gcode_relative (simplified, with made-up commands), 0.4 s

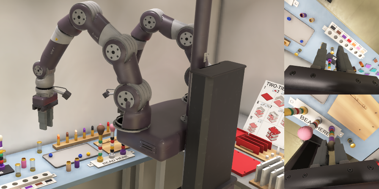R 355 -66 151, 0 0 -100, 61 -79 0, 19. L 395 311 242, -1 -1 -100, -34 94 0, 26. Base. Camera -883 1168 902, 64 -69 -33, -72 -69 5

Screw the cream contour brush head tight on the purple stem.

T1 G91 G1 X-0.6 Y0.5 Z0.1 A0.1 B0.2 C10.9 S28.6
